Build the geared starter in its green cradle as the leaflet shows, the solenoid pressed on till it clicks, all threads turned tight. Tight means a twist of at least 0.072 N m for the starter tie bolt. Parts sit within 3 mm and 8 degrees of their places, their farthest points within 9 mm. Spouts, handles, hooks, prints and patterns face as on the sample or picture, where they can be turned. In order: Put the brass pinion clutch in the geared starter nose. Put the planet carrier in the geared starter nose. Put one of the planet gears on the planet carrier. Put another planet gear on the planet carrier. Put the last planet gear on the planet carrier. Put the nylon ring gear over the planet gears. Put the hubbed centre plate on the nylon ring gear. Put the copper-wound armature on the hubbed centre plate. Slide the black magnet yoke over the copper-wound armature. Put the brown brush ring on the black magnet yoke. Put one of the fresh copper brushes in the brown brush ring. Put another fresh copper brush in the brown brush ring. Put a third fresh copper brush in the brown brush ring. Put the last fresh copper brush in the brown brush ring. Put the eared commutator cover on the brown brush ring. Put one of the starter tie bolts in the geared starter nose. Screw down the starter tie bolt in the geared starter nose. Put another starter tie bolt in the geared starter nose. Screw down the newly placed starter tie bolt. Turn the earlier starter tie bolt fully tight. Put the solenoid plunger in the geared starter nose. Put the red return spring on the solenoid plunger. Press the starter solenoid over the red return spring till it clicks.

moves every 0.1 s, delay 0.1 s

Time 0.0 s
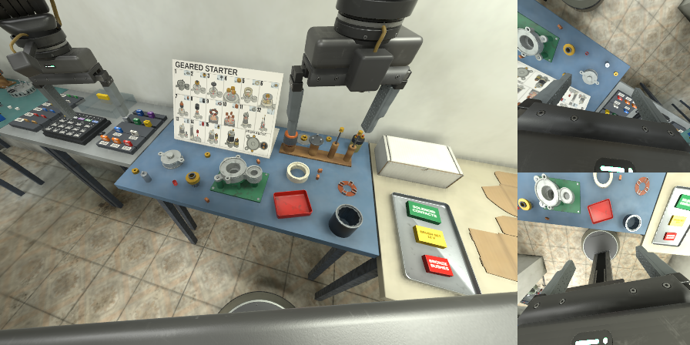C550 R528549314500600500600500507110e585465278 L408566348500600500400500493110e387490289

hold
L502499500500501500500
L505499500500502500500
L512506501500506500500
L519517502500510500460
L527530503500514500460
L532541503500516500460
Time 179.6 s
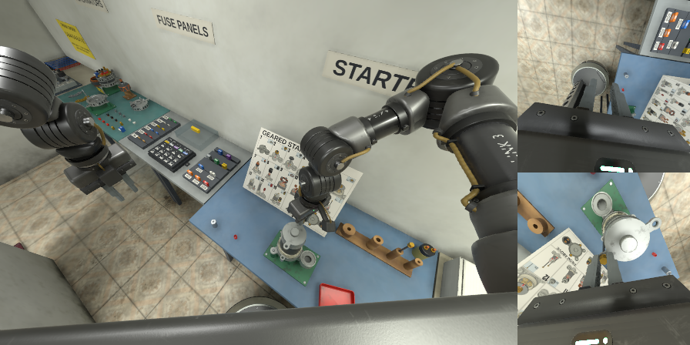C550 R535642319500600500405500468013e586544335 L415606321500600500565500576026e375501289

R500499501500560500500
R500499502500560500500e500500500
R500499502500561499500
R500499501500560499500
R500499501500557499500
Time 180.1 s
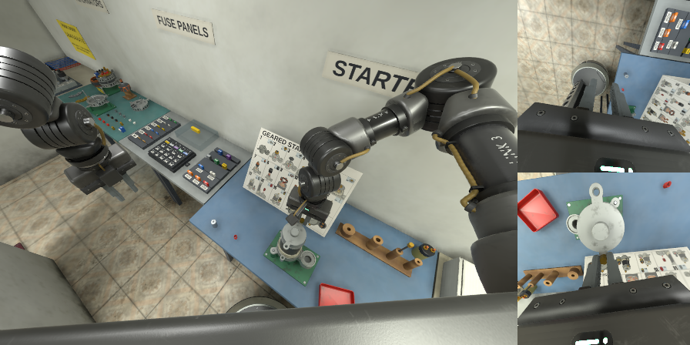C550 R535643319500600500424500565013e586547336 L415608321500600500565500576026e375502289

R500499501500544500500e501498500
R501499501501530500500
R501499501501522500500
R501499501500520500500
R501499501500520500500
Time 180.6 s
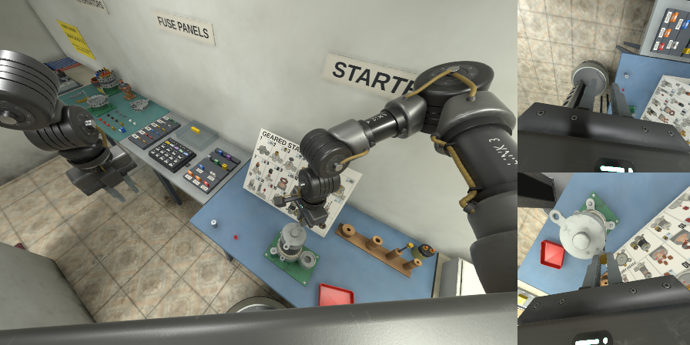C550 R535644319500600500470500596013e587548335 L415609321500600500565500576026e375503290

R501499501500523499500
R501499501500537499500
R501499501500551500500
R501499501500558500500e500500499
R501499501500557500500
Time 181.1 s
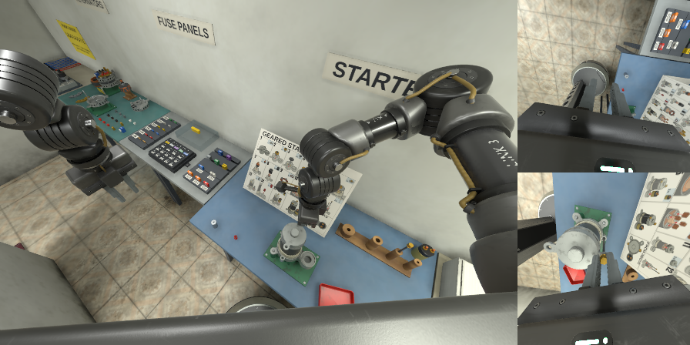C550 R535644319500600500539500592013e587549335 L415608321500600500565500576026e375503290

R501499501500548499500
R500499501500536499500
R500499501500520500500
hold
hold
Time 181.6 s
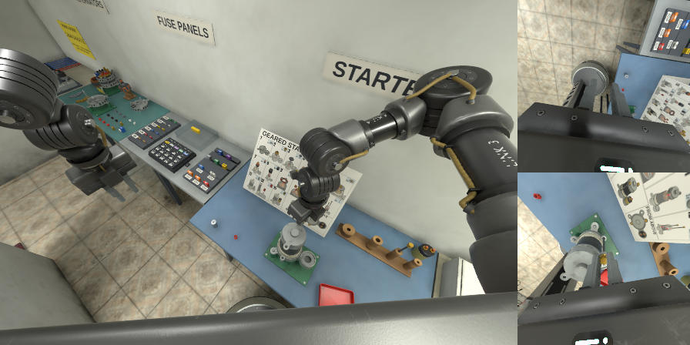C550 R535644319500600500581500559013e587550335 L415608321500600500565500576026e375503290

R500499500500499500510
R500499500500499500507
hold
hold
hold
R500497500
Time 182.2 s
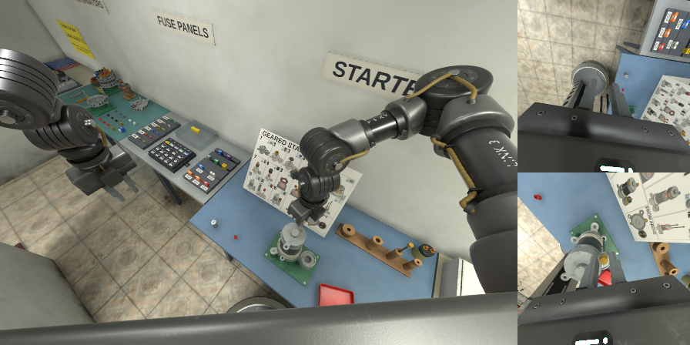C550 R535644319500600500580500560020e587549335 L415608321500600500565500576026e375503289

R500494500
R500487500
R501480500
R501479500
R500484499
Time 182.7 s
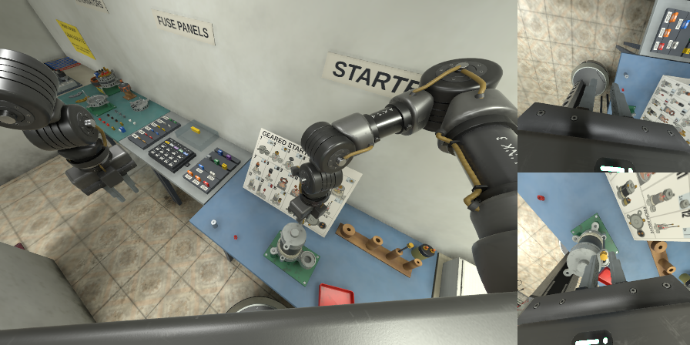C550 R535638319500600500580500560020e588544335 L415608321500600500565500576026e375503289

R500491499
R500496500
hold
hold
B499500500
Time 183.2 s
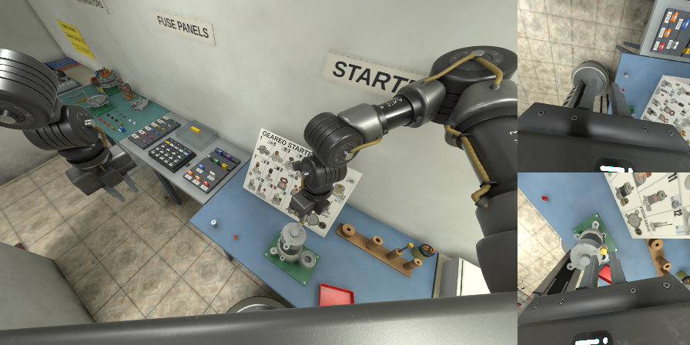C550 R535634319500600500580500560020e588542335 L415608321500600500565500576026e375503289

B493500500
B486500500
B485500500
hold
hold
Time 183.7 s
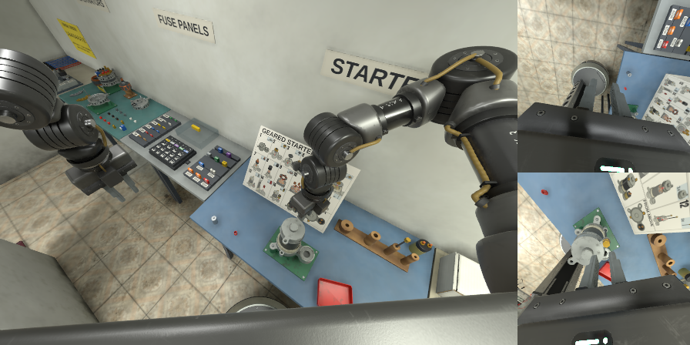C550 R535634320500600500580500560020e588542336 L415608321500600500565500576026e375503291

hold
hold
hold
hold
hold
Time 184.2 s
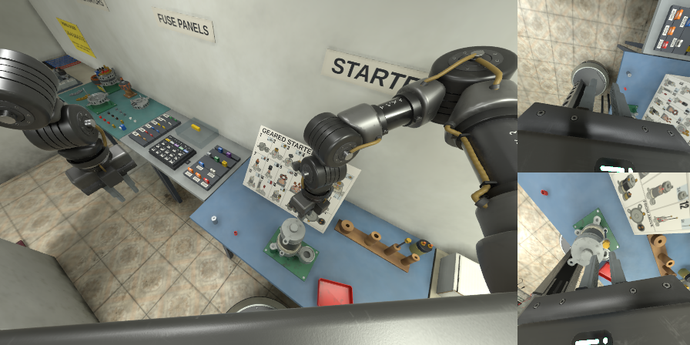C551 R535635319500600499580500560020e588542334 L415608320500600500565500576026e375502289

hold
hold
hold
R504497501500499500500
R511493498500497500500e509486496
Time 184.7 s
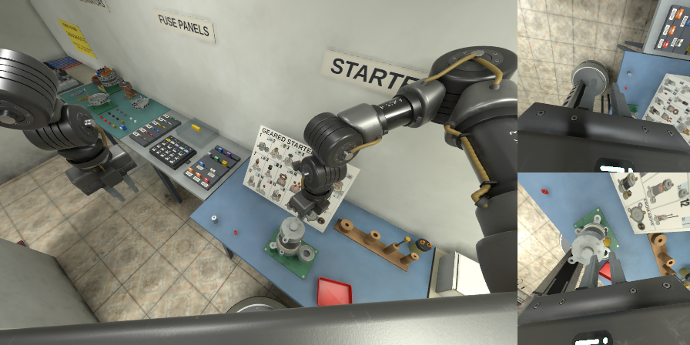C550 R535634319500600500580500560020e589541334 L415608320500600500565500576026e375502289

R525493496500493500500e520482491
R538497495500490500506e537489487
R549503495500487500500e551502481
R555508495500486500500e556508476
R558512495500485500500e561512469
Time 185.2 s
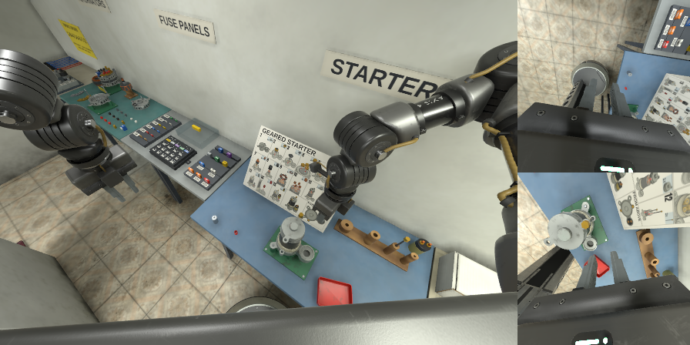C550 R554634318500600500568500573026e608539327 L415608321500600500565500576026e375503290

R557511495500485500500e559512464
R556512493500484500500e556512459
R555511493500484500500
R556512493500485500500
R556512495500485499500
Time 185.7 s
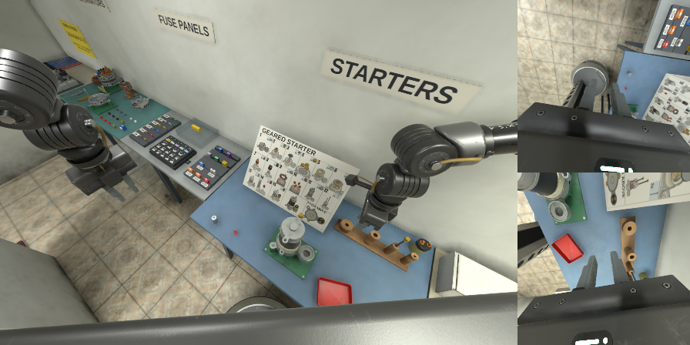C550 R583640315499600499546501589026e637545306 L415608321500600500565500576026e375503290

R557513495500484499500
R556513495500484500500
R555513494501485500500
R554515494501485500500
R549517495501486499500
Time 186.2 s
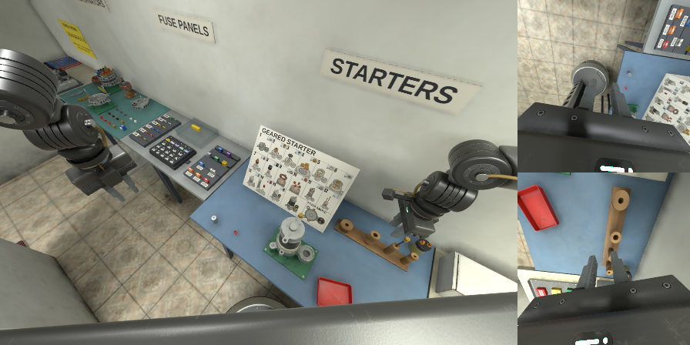C550 R611647312499600500522501598026e653551279 L415608321500600500565500576026e375503290

R542519496500488499500
R527518498500492499500
R513515499
R503508500
R500503500
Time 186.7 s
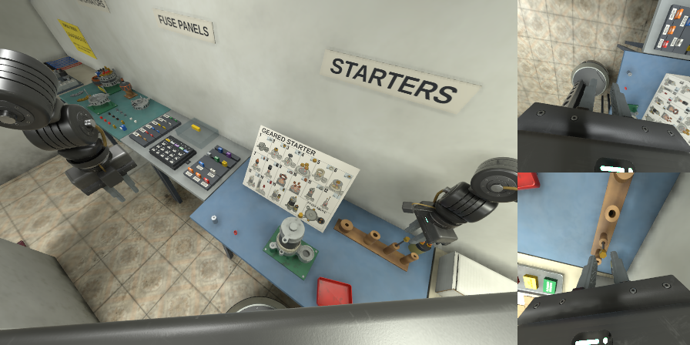C550 R623655311500600499510501600026e656553271 L415608321500600500565500576026e375503289

hold
hold
hold
R500504499501499501500
R500508499
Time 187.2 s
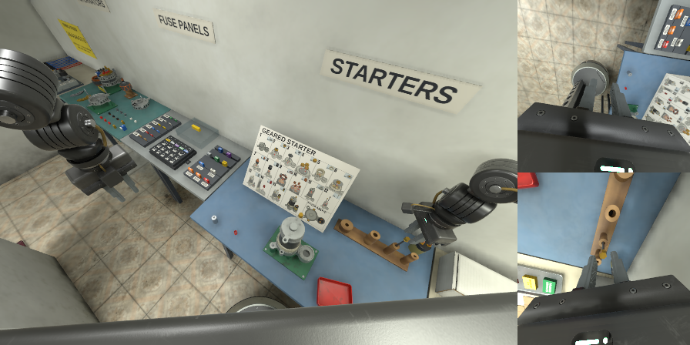C550 R623655311500600500509500600026e656553271 L415608321500600500565500576026e375503290

R500511498
R500510499
R500507500
hold
R500501500
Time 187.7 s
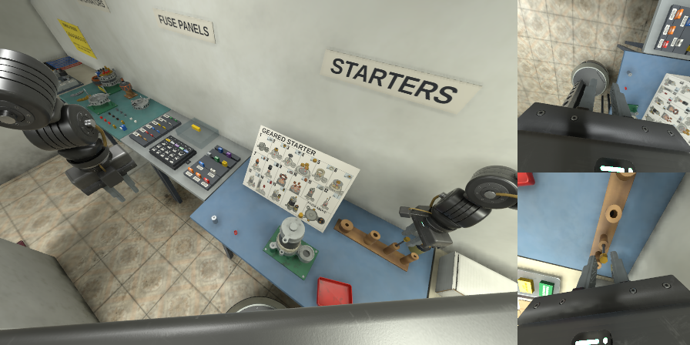C550 R623659310500600500509500600026e656555272 L415608321500600500565500576026e375503289

hold
R500500499500500500483
hold
hold
hold
hold
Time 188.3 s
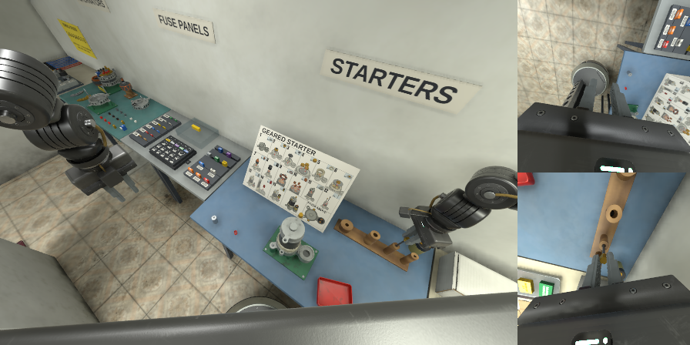C550 R623660310500600500509500600012e656555272 L415608321500600500565500576026e375503290

hold
R500497500500500500495
R500490500
R500480500
R500471500
R500465500
R500463500
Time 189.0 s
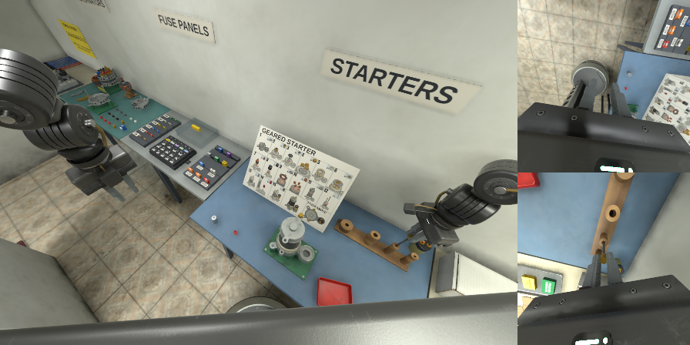C550 R623651310499600501509500600012e657552268 L415608321500600500565500576026e375503289

R498465500
R497471501500498500500
R490473505500495500500
R479471510499492500500
R466470514499489500500e490483533
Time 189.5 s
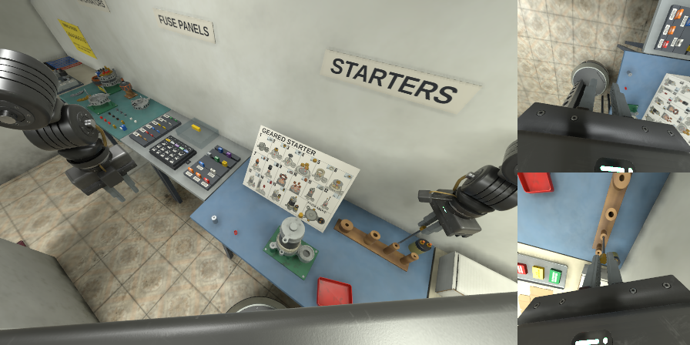C550 R621635312499600501505499600012e657549268 L415608321500600500565500576026e375503290

R456471517500485500500e485474542
R450473516500483499500e477466550
R448476514500482500500e473466549
R447479511500481500500e468464548
R447481508500480501500e465465544
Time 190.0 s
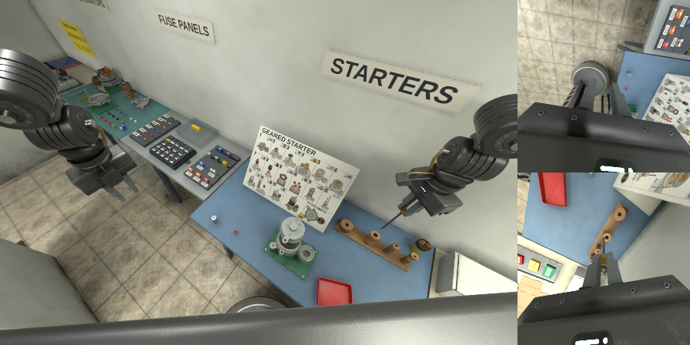C550 R598621319500600501478500597012e645534291 L415608321500600500565500576026e375502289

R447482505500480500500
R447482502500480501500
R447482500500480501500
R448482497499480501500
R449482494500480500500
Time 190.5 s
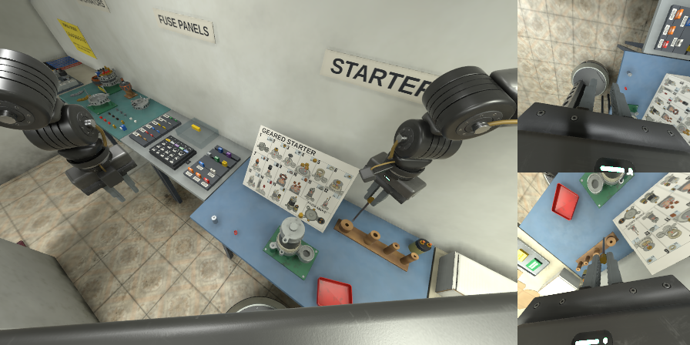C550 R571612320500600501445499584012e625520311 L415608321500600500565500576026e375503289

R449482491500480500500e452475525
R449482488500480500500e449475522
R449482486500480500500e449476518
R449482484500480501500e448477513
R448483481499480501500
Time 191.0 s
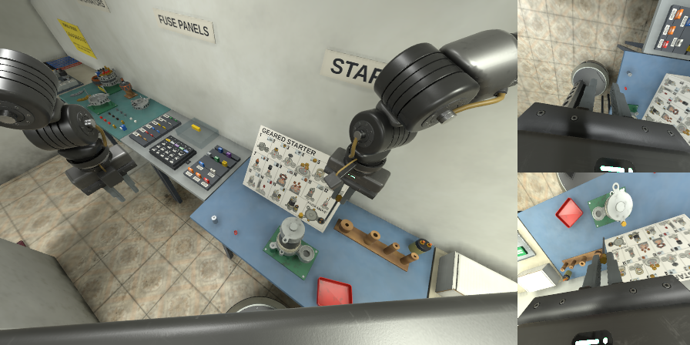C550 R546603315500600501420500560012e599508321 L415608321500600500565500576026e375502290

R450489479499481500500
R452498478500483500500
R460510480500486500500
R472524483500488501500
R486529489500491501500
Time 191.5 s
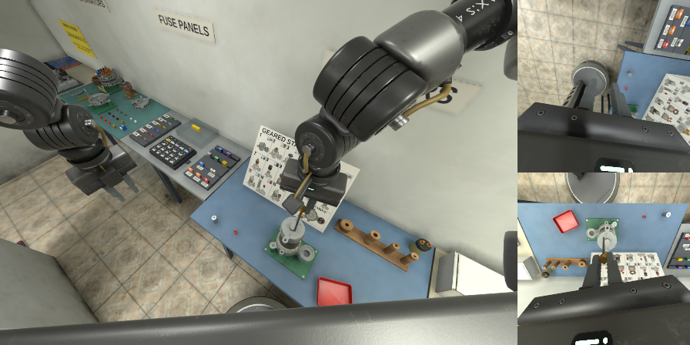C550 R523602305501600500406500534012e571507327 L415608321500600500565500576026e375503290

R496525494500495501500e483518510
R501515498
R501506499500499500500
hold
hold
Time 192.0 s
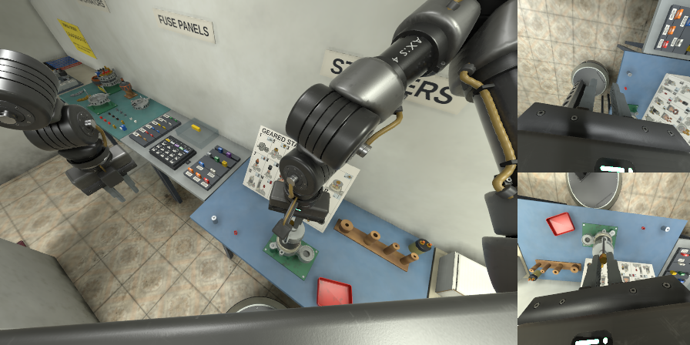C550 R520611302500600500404500527012e566512330 L415608321500600500565500576026e375503289

hold
R501501503
R501502505
R501504506
R501506505499500500500
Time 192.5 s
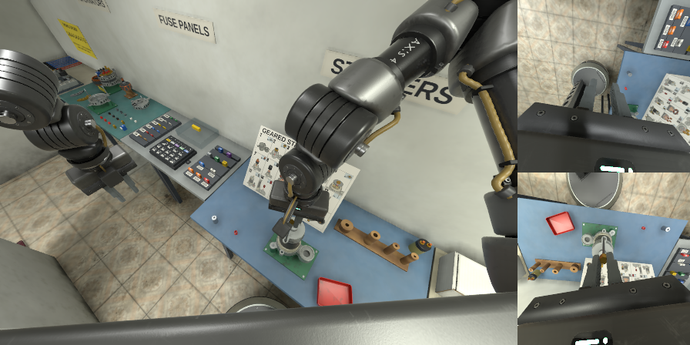C550 R520612304500600500404500527012e567513330 L415608321500600500565500576026e375503290

R500509503
R500514501
R500522500
R500529500
R500533500
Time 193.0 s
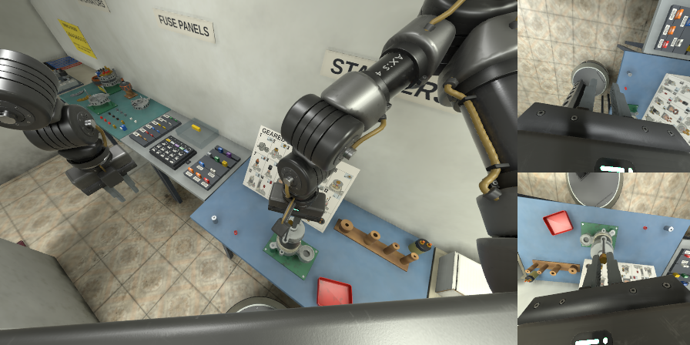C550 R520619305500600499404500527012e566523334 L415608321500600500565500576026e375503290

R500534500
R501534500
R501533499
R500527499e494525503
R500521499e495517502
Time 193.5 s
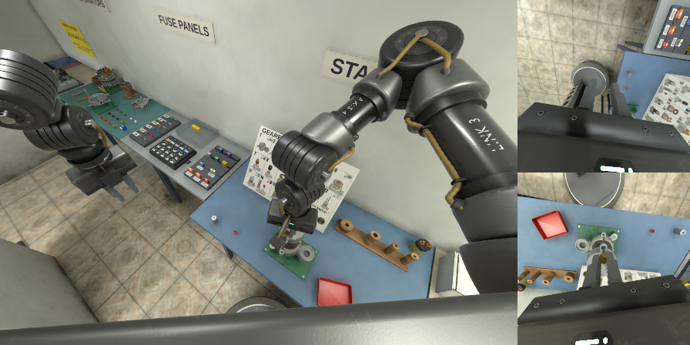C550 R520636305500600499404500527012e563539337 L415608321500600500565500576026e375503289

R500515500
R500511500
R500509500
R500506500
R500504500
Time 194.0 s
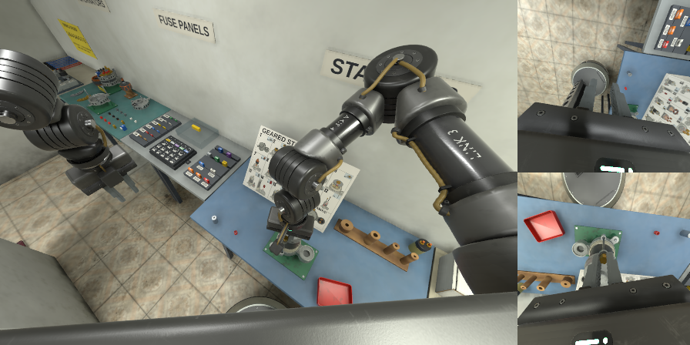C550 R520643305500600499404500527013e562544338 L415608321500600500565500576026e375503290

hold
R500502500
hold
hold
R500502500500523500500
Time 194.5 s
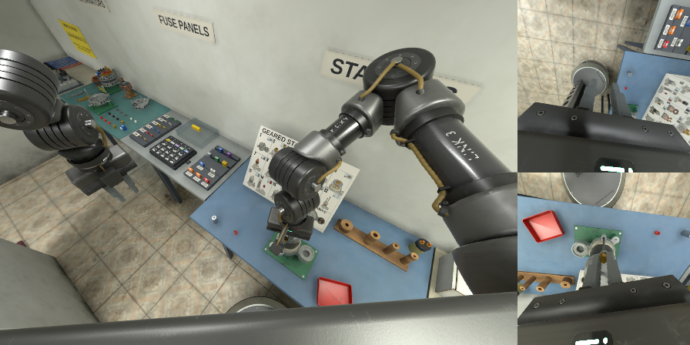C550 R520644305500600499404500527012e562544338 L415608321500600500565500576026e375503290

R500502500500547500500
R500502500500560500500
R499502500500561499500e497500500
R499502500500561499500
R499502500500558499500
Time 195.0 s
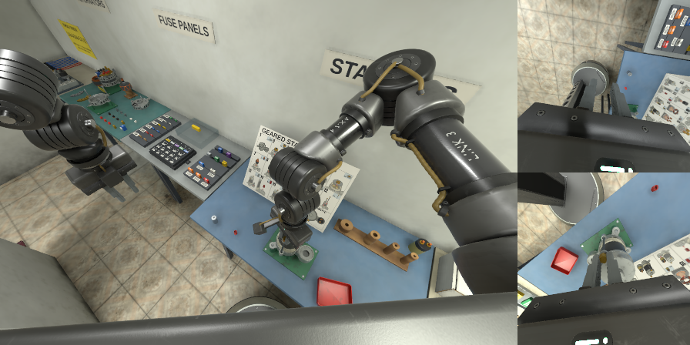C550 R520643305500600499464500593012e562544338 L415608321500600500565500576026e375502290

R499502501500545500500
R499502501500531500500
R499502501500523500500
R499502501500521500500
R499502502500521500500
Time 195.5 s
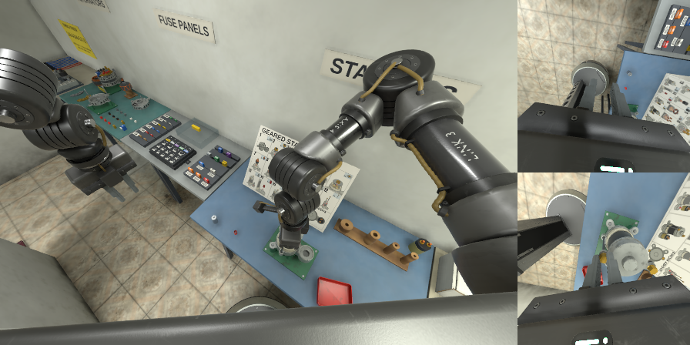C550 R521643305500600500519500598012e562545338 L415608321500600500565500576026e375502290

R499502502500521500500e499498500
R499502502500526500500
R499502502500529500500
R499502502500522500500
hold
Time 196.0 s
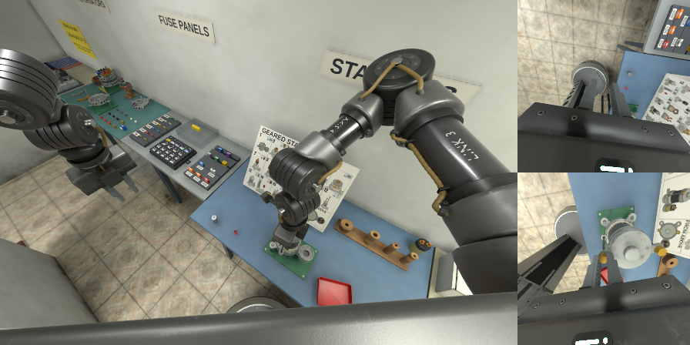C550 R521643305500600499556501583012e562545338 L415608321500600500565500576026e375503290

hold
hold
R500500501
hold
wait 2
R500500500
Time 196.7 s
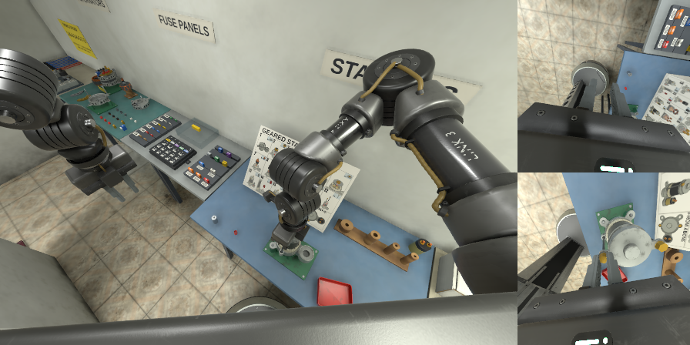C550 R521643304500600499558501582012e562545338 L415608321500600500565500576026e375503290

hold
hold
hold
R500500500500500500510
R500500500500500500507
hold
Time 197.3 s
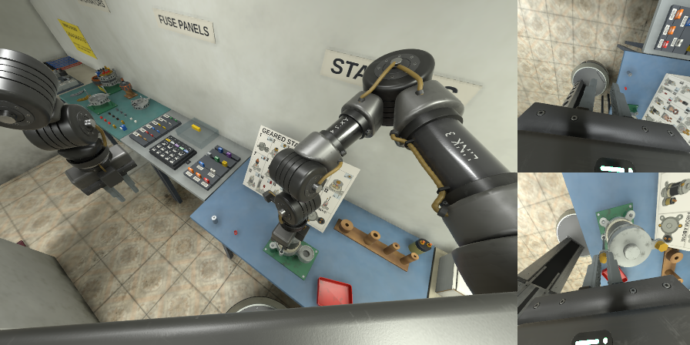C550 R521643304500600499558501581020e562545338 L415608321500600500565500576026e375503290

hold
R500500500500495500500
R500501501500475500500
R499502502500454500500
R499502501500442500500
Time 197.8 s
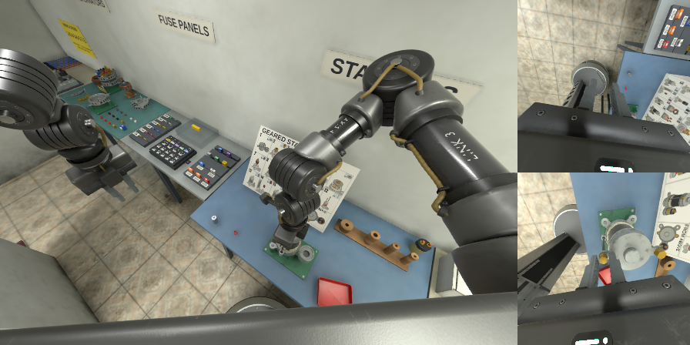C550 R520644305500600499530501595019e562545338 L415608321500600500565500576026e375503290

R500500500500440501500e500497500
R500500500500439501500
R501500500500440500500
R500500499500439500500
R500499500500440501500
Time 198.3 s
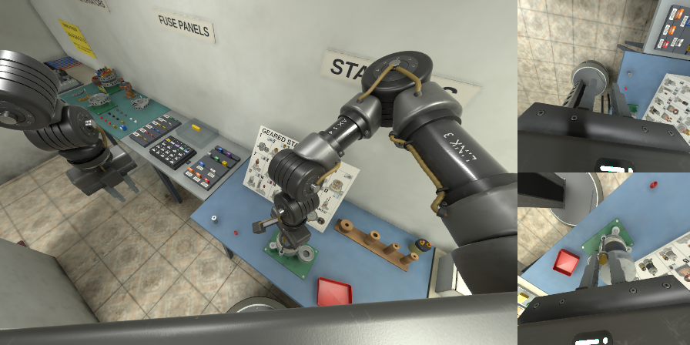C550 R520644305500600499432501574019e562545338 L415609321500600500565500576026e375503290

R500500500500440501500e500497500
R500500500500440501500
R500500500501439500500
R500500500500439501500
R500500500500440501500
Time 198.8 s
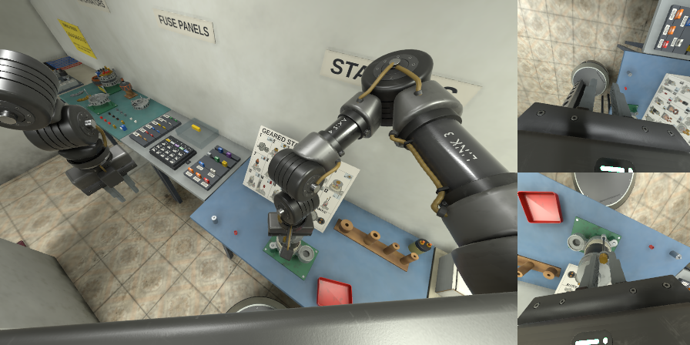C550 R520644305500600500402500479019e562545338 L415608321500600500565500576026e375503290

R500500500500440501500e501498500
R501500500500440500500
R500500500500439500500
R500500499500440500500
R500500499500440501500
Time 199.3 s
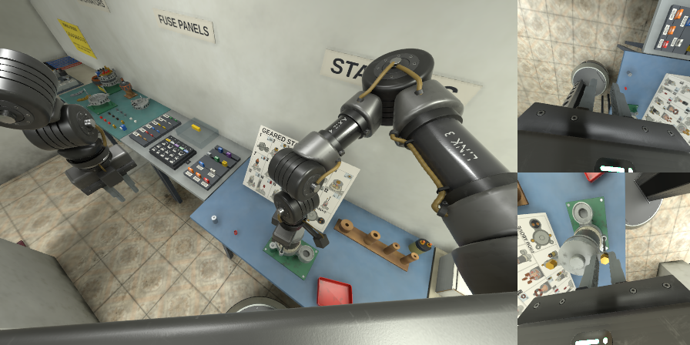C550 R520644305500600499470499405019e562545338 L415608321500600500565500576026e375502289

R500500500500440501500e500498500
R500500500500440501500
R500500500500440500500
R500500500500440500500
R500499500500439501500e499498499
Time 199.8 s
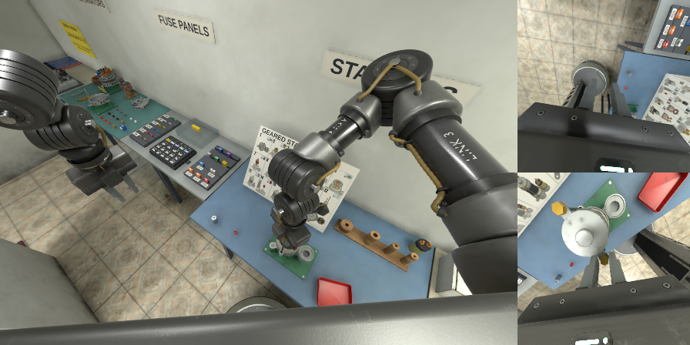C550 R520644305500600500567499425019e562545338 L415608321500600500565500576026e375503290

R500500500500442501500
R500500500500452500500
R501500500500464500500
R500500500500480500500
hold
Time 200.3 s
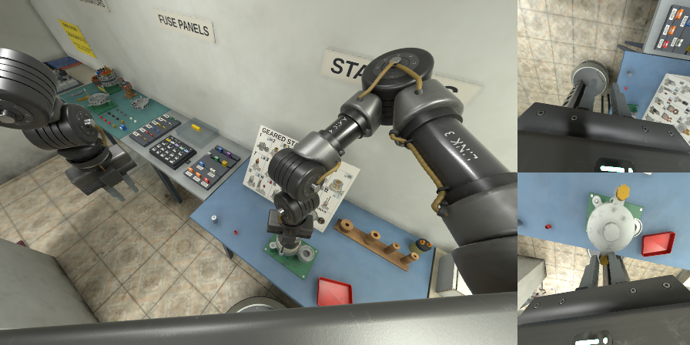C550 R520644305500600500599500490019e562544338 L415608321500600500565500576026e375502289

hold
R500500499500500500481
hold
hold
R500499500
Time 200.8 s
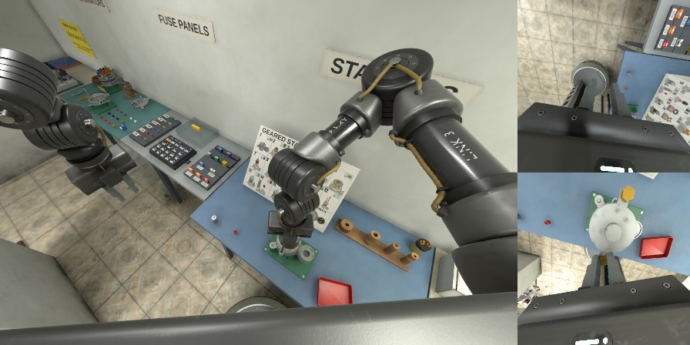C550 R520644305500600500600500491014e561544337 L415608321500600500565500576026e375502289

R500499500500506500500
R500499500500526500500
R500499500500546500500e501499500
R500499500500558500500
R500499500500560500500
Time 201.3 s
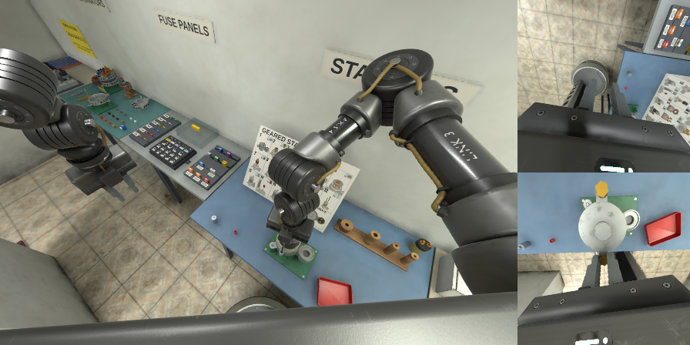C550 R520644305500600499581500442014e562545338 L415608321500600500565500576026e375503290

R499499500500560500500e501500500
R499499500500556500500
R499499501500544500500
R499499501500530500500
R499499501500522500500e497496499
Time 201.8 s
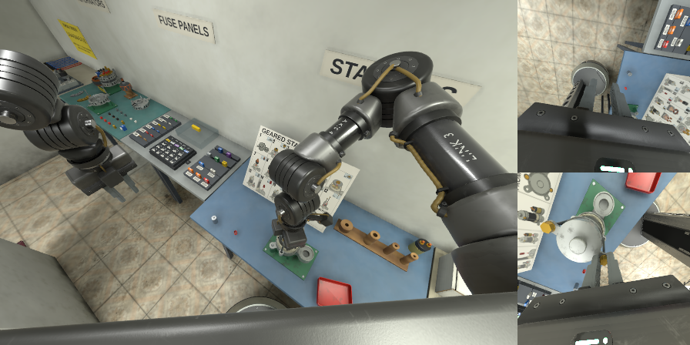C550 R520644305500600500511500401014e562546338 L415608321500600500565500576026e375503290

R499499501500520500500
R499499501500520500500
R499499501500523500500
R499499501500537500500
R499499501500551500500
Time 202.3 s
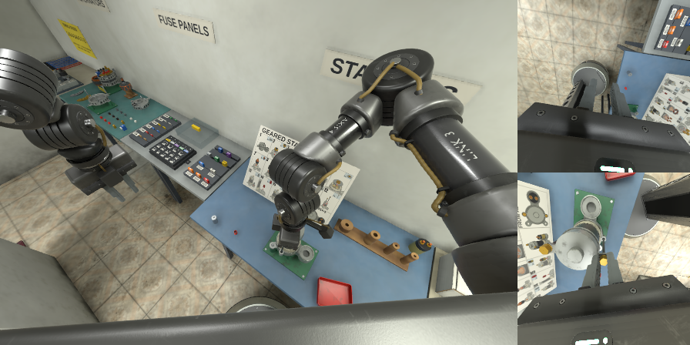C550 R520644304500600499469499405014e562545338 L415608321500600500565500576026e375502290

R499499502500559499500
R499499502500556499500e499498500
R499499502501543500500
R499499502501529500500
R500499502501522500500
